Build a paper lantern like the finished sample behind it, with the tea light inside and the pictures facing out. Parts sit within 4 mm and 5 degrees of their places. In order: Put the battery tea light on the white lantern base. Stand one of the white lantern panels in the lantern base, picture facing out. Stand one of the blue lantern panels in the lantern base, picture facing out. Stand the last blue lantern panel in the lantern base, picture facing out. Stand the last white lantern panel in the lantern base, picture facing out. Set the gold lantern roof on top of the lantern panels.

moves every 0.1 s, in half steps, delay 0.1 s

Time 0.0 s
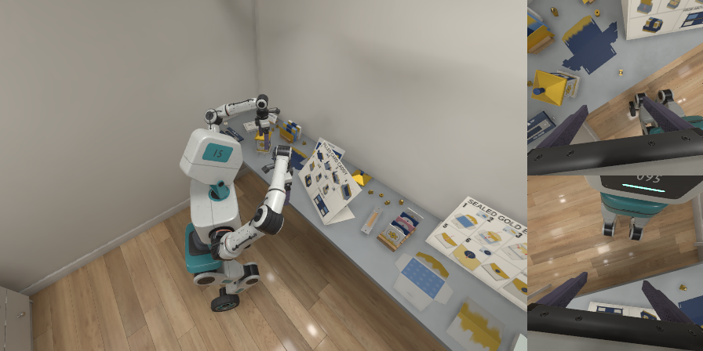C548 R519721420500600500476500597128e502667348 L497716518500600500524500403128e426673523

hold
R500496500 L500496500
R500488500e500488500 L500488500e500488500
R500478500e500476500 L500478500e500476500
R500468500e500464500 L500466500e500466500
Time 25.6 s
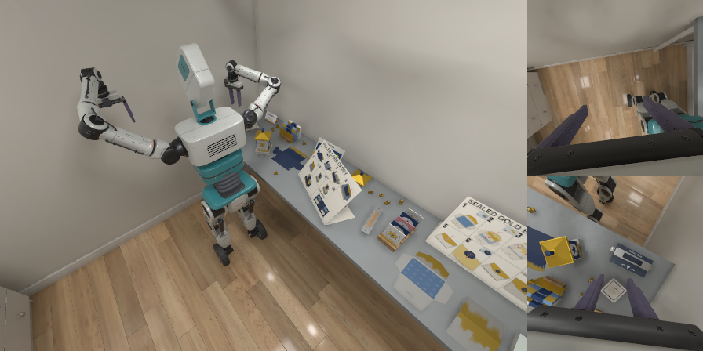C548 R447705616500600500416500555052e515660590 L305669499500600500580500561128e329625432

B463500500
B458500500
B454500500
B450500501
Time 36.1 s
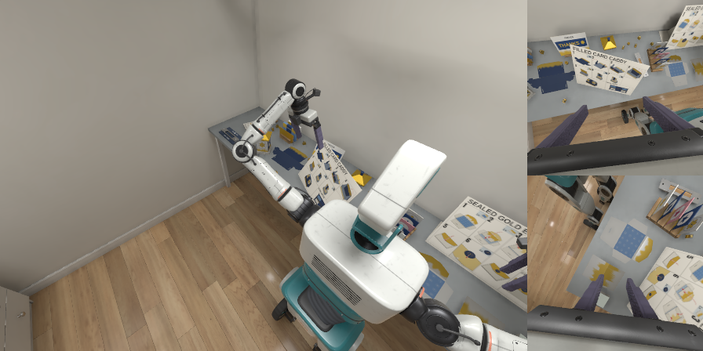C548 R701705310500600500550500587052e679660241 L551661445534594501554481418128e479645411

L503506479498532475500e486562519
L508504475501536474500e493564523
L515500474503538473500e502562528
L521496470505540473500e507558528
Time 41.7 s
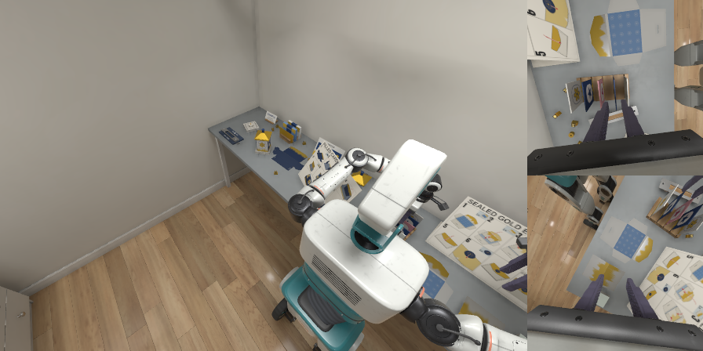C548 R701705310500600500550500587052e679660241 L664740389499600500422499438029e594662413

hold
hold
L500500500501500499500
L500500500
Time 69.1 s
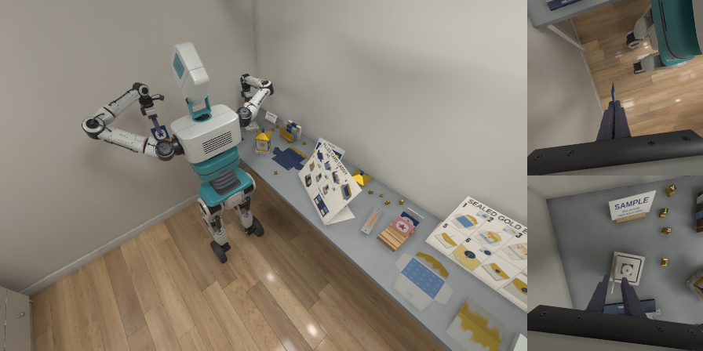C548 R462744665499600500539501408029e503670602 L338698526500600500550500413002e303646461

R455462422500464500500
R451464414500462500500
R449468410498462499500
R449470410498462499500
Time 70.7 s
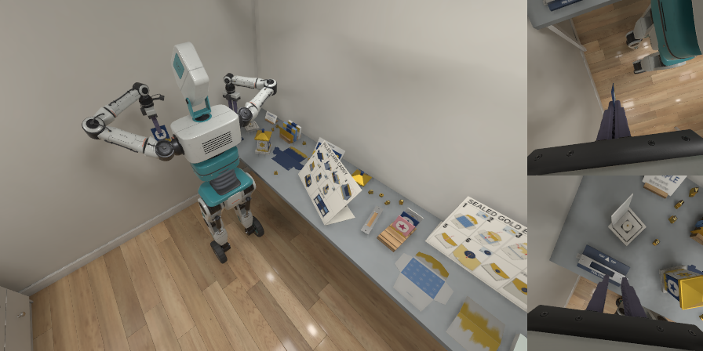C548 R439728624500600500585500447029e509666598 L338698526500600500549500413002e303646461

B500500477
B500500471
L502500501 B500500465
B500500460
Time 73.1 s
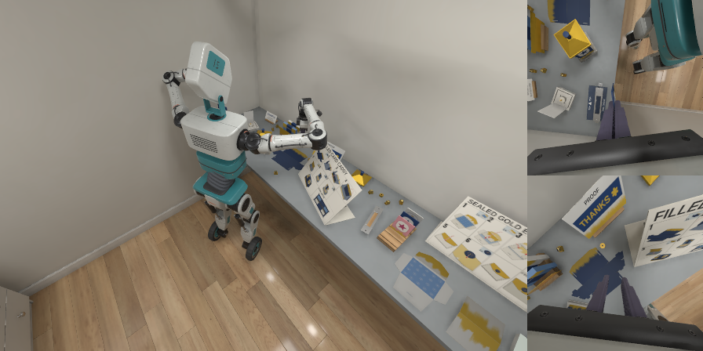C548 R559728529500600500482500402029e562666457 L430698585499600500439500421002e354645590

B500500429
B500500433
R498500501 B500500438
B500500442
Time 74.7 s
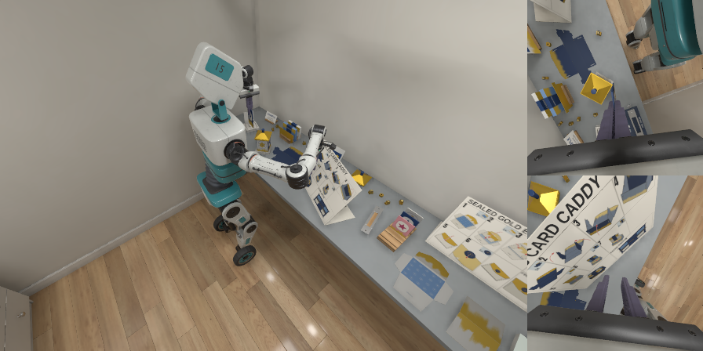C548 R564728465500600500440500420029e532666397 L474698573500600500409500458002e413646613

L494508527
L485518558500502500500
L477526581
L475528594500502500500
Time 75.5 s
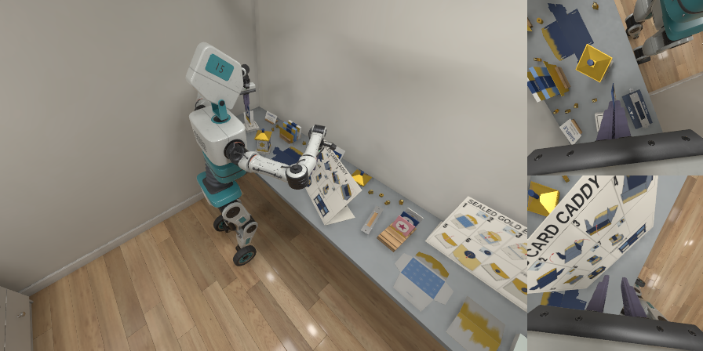C548 R564728465500600500440500420029e532666397 L467707603500600500408500460002e397658618

L474530603
L475530601500504500500
L475530601
L475530601503504499500
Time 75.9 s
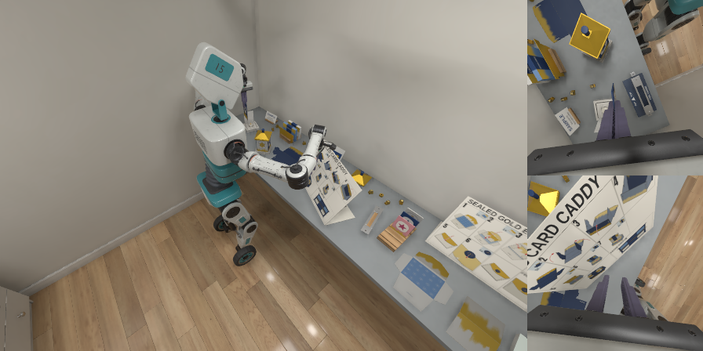C548 R564728465500600500440500420029e532666397 L461714625500600499407499463002e389665619

L476530600
L477528595503502499500
L482522577e500500500
L488516557503502499500
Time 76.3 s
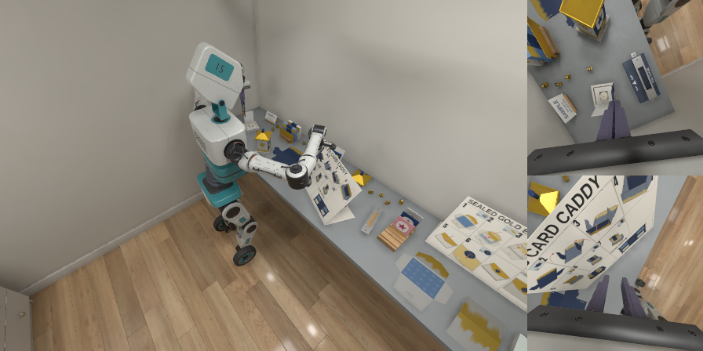C548 R564728465500600500440500420029e532666397 L455721646500600499407500464002e387669619

L496506531
hold
hold
hold
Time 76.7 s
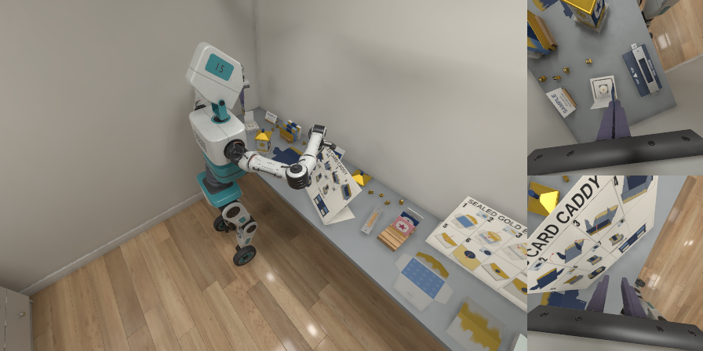C548 R564728465500600500440500420029e532666397 L454722652500600500406500465002e388669619

hold
hold
L501526498
L504556498
L506580499
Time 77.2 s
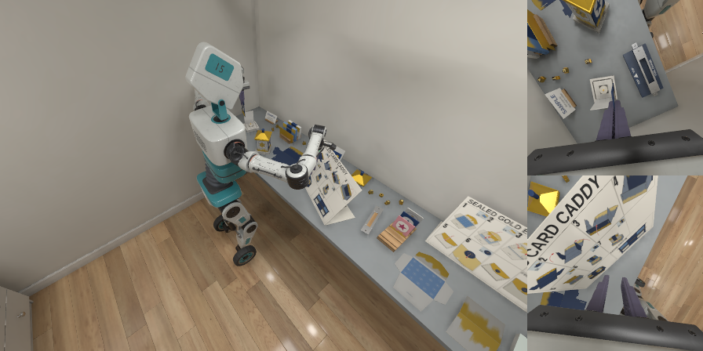C548 R564728465500600500440500420029e532666397 L454726652500600501406500465002e388669619

L506592499498500499500
L506590499
L504578501
L506558502
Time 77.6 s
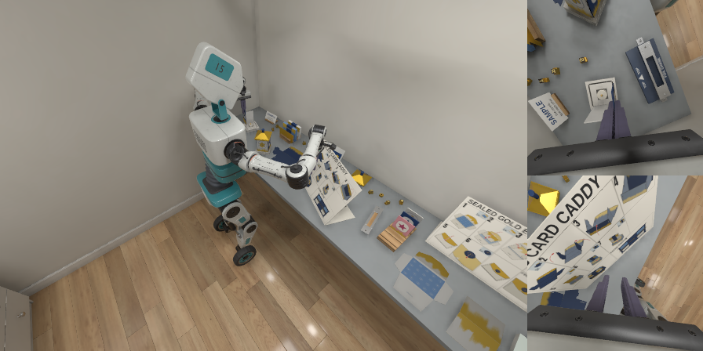C548 R564728465500600500440500420029e532666397 L455745651500600500406500465002e387674619

L506538502500500500500e511502502
L504518501e511494502
Le504494501
hold
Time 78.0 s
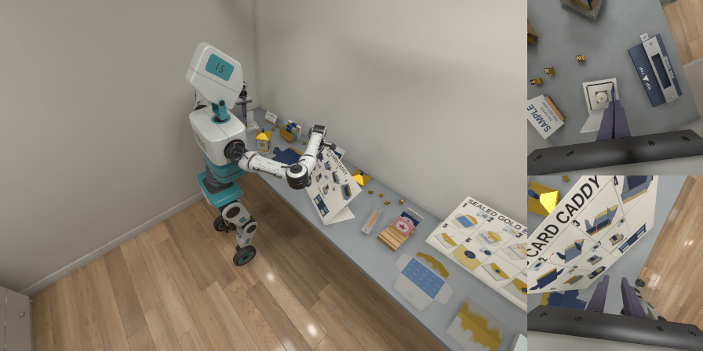C548 R564728465500600500440500420029e532666397 L456752652500600499406500465002e389675620

L500500500
hold
L501504503
L501506503
L499508502
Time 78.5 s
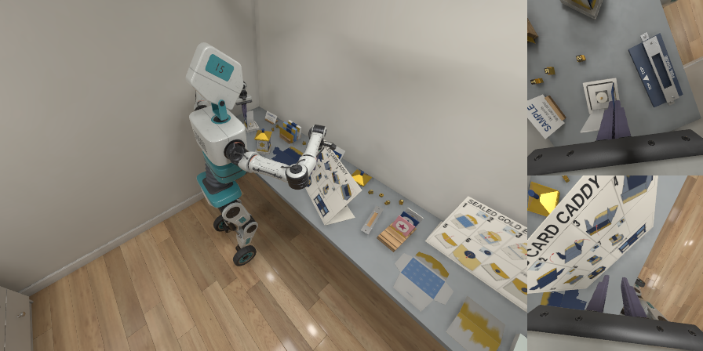C548 R564728465500600500440500420029e532666397 L457752652500600500406500465002e389675620

L500510500
L500510500
L500510500
L500514500
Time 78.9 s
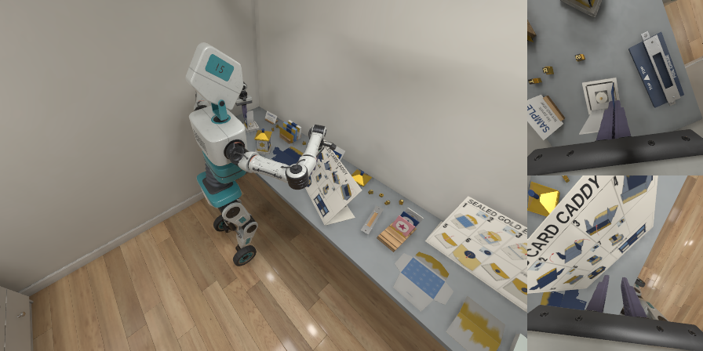C548 R564728465500600500440500420029e532666397 L457754652500600500406500465002e390675620

L500518500
L499518502
L500508500
L500504500
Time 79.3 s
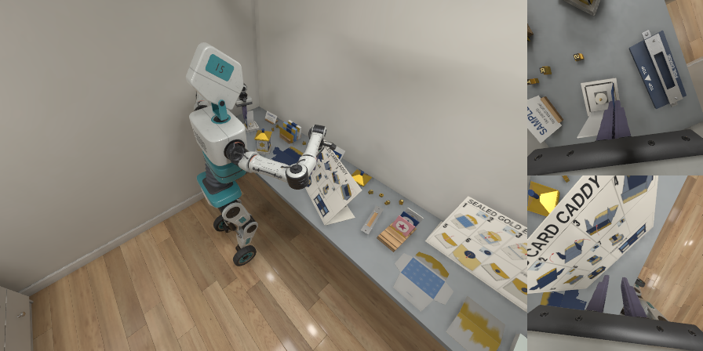C548 R564728465500600500440500420029e532666397 L456756652500600499406500465002e390676620

hold
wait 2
L500500500500500500527
hold
hold
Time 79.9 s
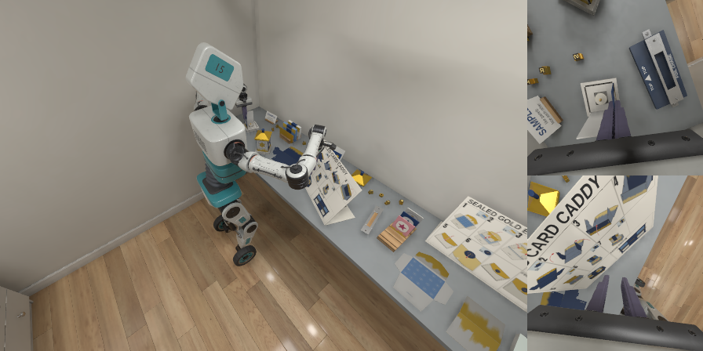C548 R564728465500600500440500420029e532666397 L456757652500600499406500465002e390676620

hold
hold
hold
hold
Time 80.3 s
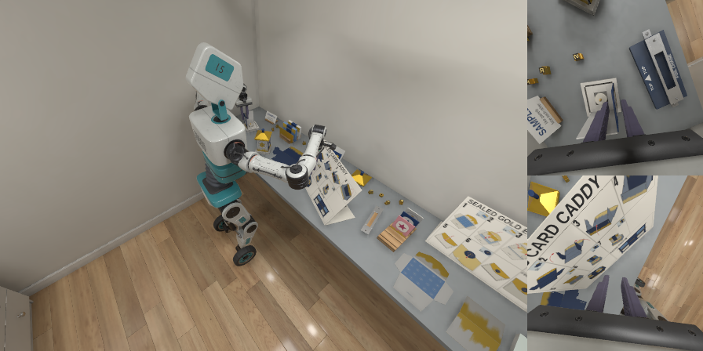C548 R564728465500600500440500420029e532666397 L456757652500600499406500465029e390676620

hold
L500476500
L500452500
L500444500500498500500
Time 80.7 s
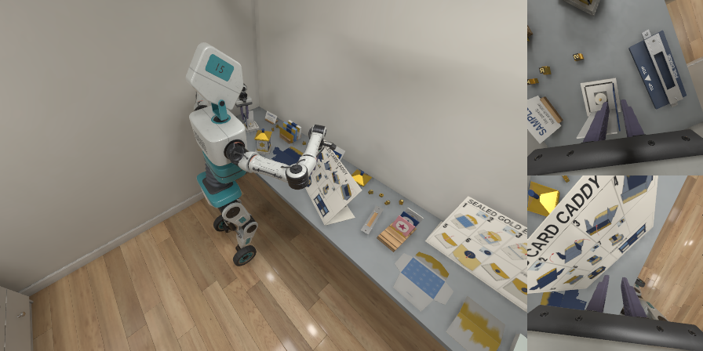C548 R564728465500600500440500420029e532666397 L456755652500600499406500465029e390676620

L500446500500494500500
L500452500500484500500
L500458500500472500500
L500462500500466500500
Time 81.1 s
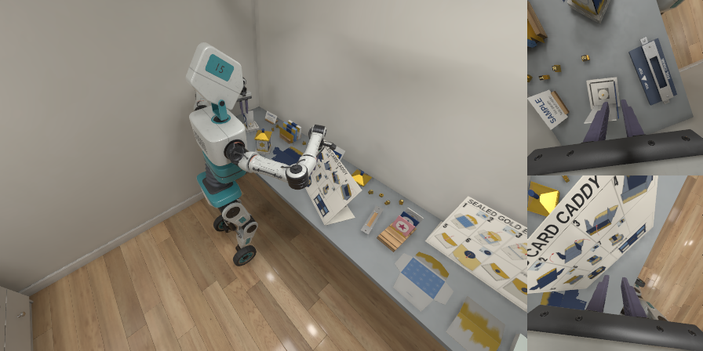C548 R564728465500600500440500420029e532666397 L456743652500600500409500460029e389673620

L500460500500464500500
L499460502499464502500
L498458503500464500500
L496458502500462500500
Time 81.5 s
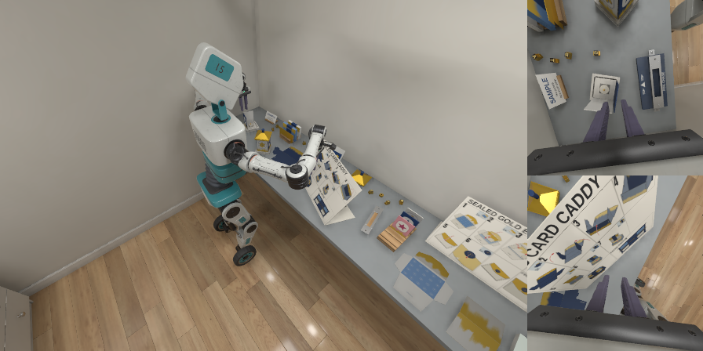C548 R564728465500600500440500420029e532666397 L456735652500600500422500437029e389672619

L493460503500462500500
L495460504500464500500
L494460506500464500500e503484499
L493460507499464502500e504482498
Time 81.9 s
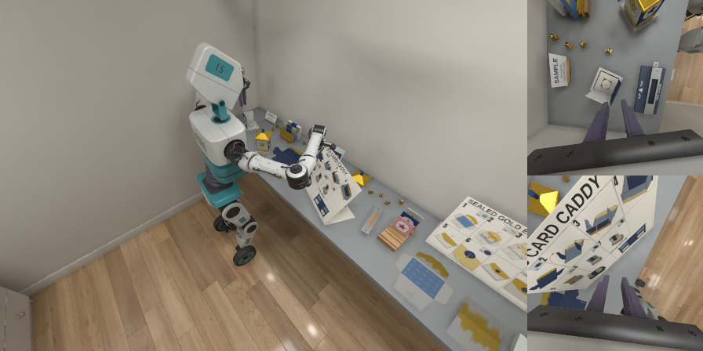C548 R564728465500600500440500420029e532666397 L455726653501600500443500418029e389670619

L492462509499464502500e504486498
L489464509500462500500e503490499
L488462511500462500500e499488497
L484466513500464500500
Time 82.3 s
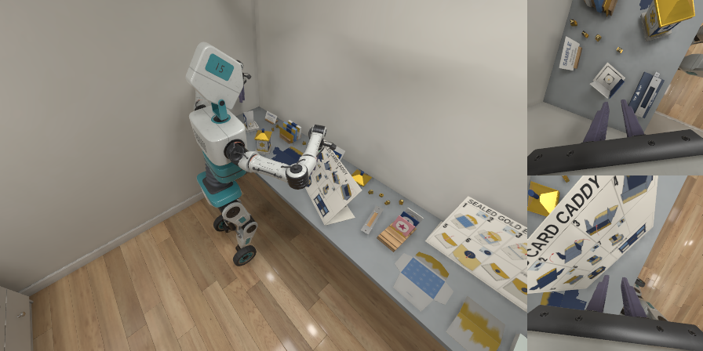C548 R564728465500600500440500420029e532666397 L453717655501600500469500405029e389667619

L483468515500464500500
L480472518502464501500
L478476519501464503500
L477480520500464500500
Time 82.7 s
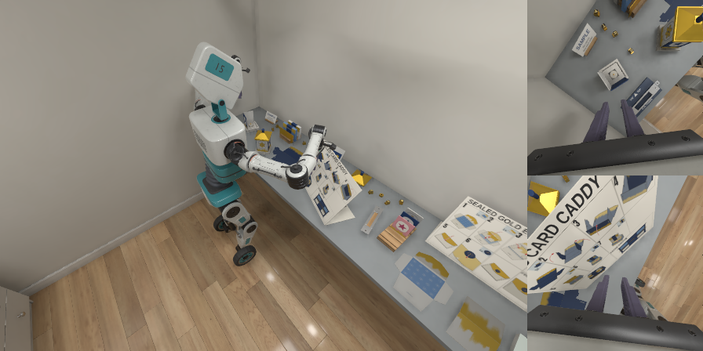C548 R564728465500600500440500420029e532666397 L450710658501600500496500400029e389665618

L475484522500464500500
L473488523500464500500
L473492523500466500500
L478496519500472500500
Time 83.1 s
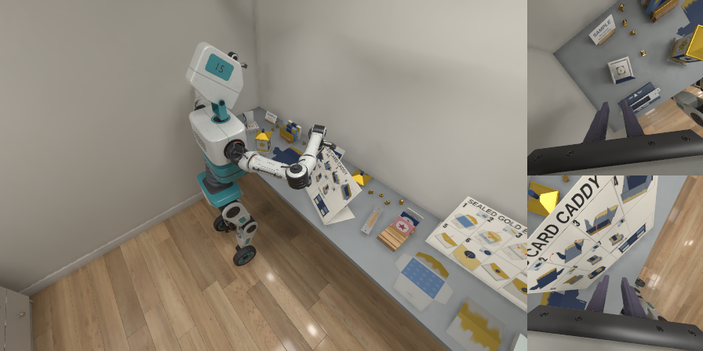C548 R564728465500600500440500420029e532666397 L444706663500600500524500403029e389664618

L483500515500480500500
L492500509
hold
L500500500502500501500
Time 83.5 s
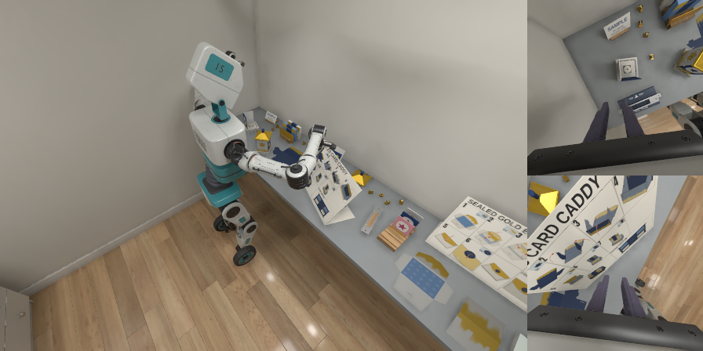C548 R564728465500600500440500420029e532666397 L440706666501600500539500408029e388665618

hold
hold
hold
B494500494
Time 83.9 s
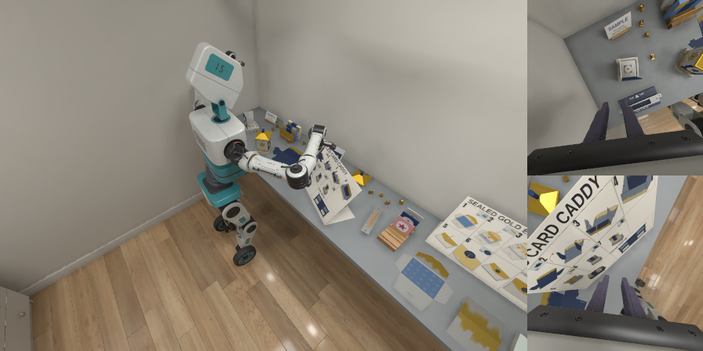C548 R564728465500600500440500420029e532666397 L440706666500600501539500408029e388665618

B483500483
B471501471
R496498495 L499496494500500500500 B460501461
R498498496 B451502452
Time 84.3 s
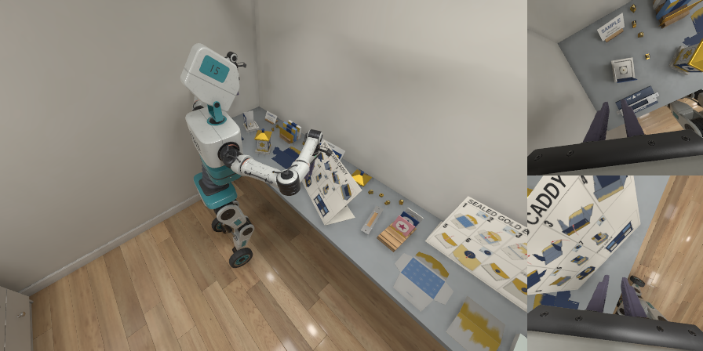C548 R555728452500600500435500424029e522666389 L444706660500600500533500406029e389665616

L501500498 B444503444
B439504439
R498498499 L500498500 B436504436
R498500499 B435504435
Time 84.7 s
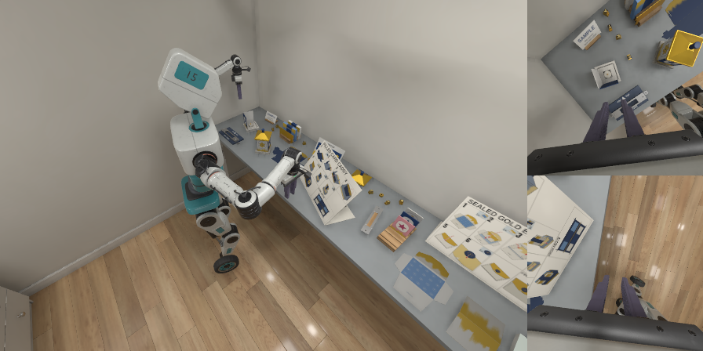C548 R525728418500600500423500436029e484666363 L452706643500600500516500401029e390664610

B436504437
B440503441
L500502502 B447503446
B454502453
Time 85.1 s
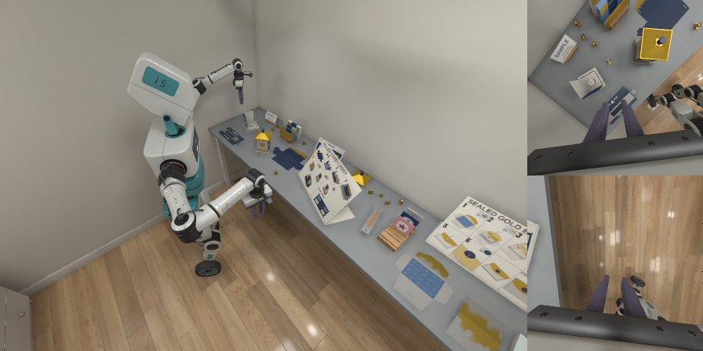C548 R486728388500600500412500452029e434666341 L457705623500600500497500400029e390664602

R504500503 B463501463
L500502502 B474501474
B486501486
R506502504 L502502504 B498500495
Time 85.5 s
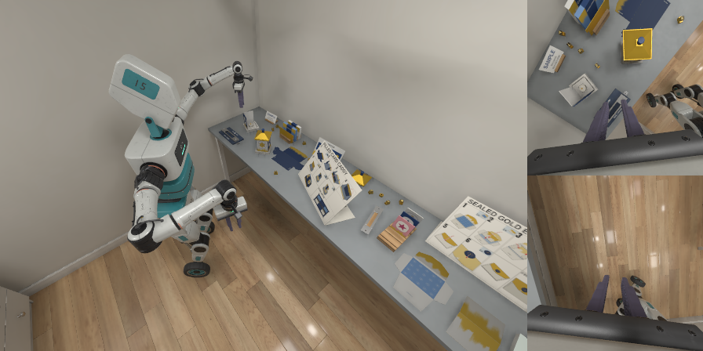C548 R463728376501600500408501461029e403666333 L457705612500600500487500401029e389664597

B507499495
B513500490
B519500483
B526499477
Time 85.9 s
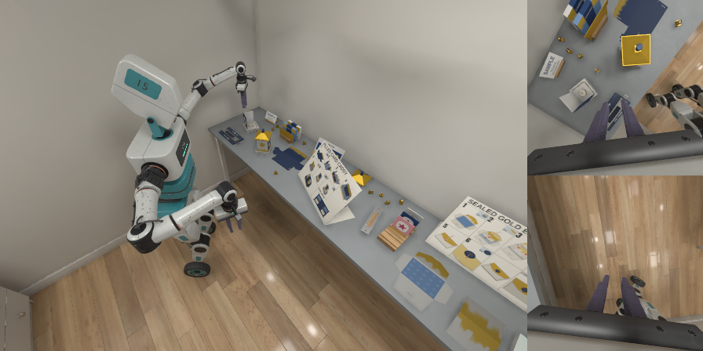C548 R465728374500600500407500463029e402666333 L464705610500600500485500401029e393664596

R500500498 B532499471
L504502498 B538499466
B543498461
L502500498 B549498457
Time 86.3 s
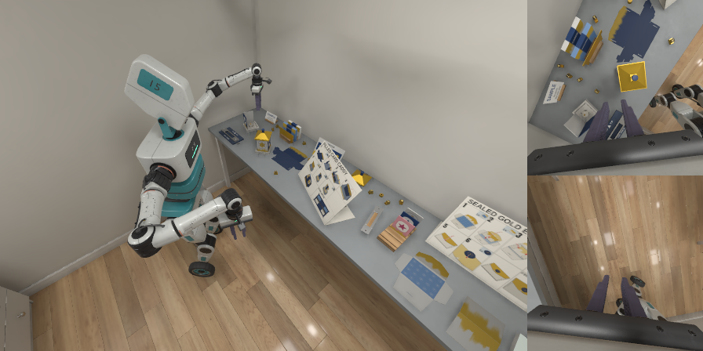C548 R470728364500600500404500472029e404666329 L492706599500600500476500403029e418664593

B554498453
B558497449
R500502498 L502502500 B562497445
B565497442
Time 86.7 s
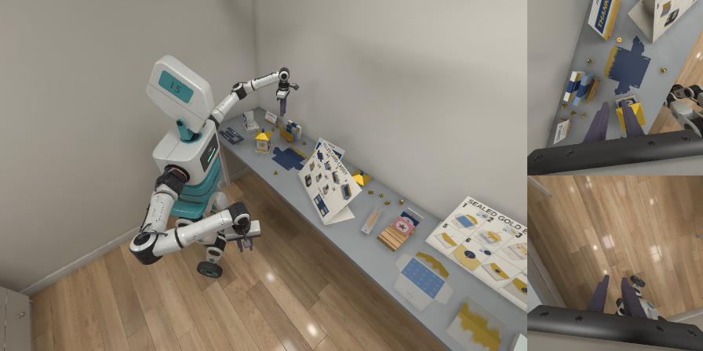C548 R479728348500600500401500487029e408666324 L535706577500600500461500408029e459664582

B568496440
B570496438
B571496437
B572496436
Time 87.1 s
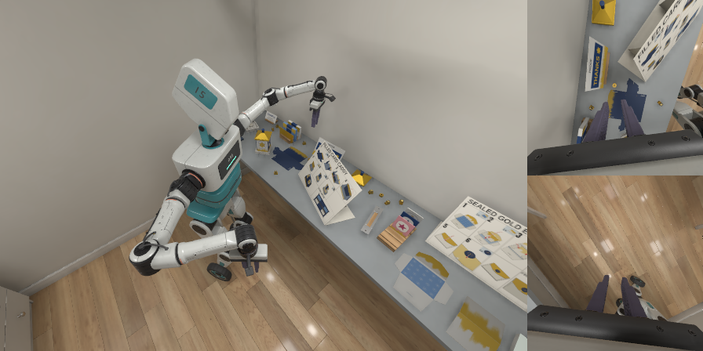C548 R485728326500600500400500505029e411666315 L584706541500600500445500416029e509664561

B572495436
B571495437
L499498498 B570496438
B568497440
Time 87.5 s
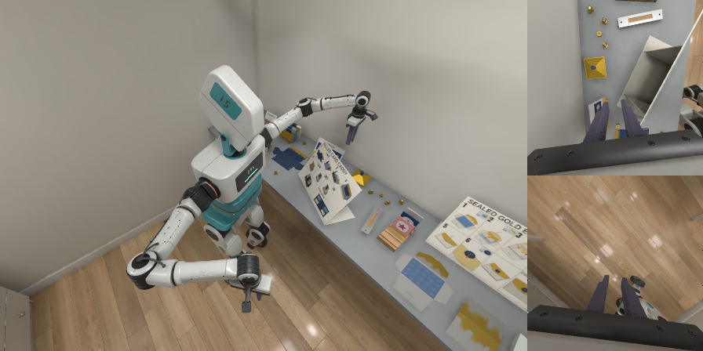C548 R488728302500600500403500524029e413666306 L626706494500600500430500429029e556664528

B566497442
B563497445
B559497448
B554497452
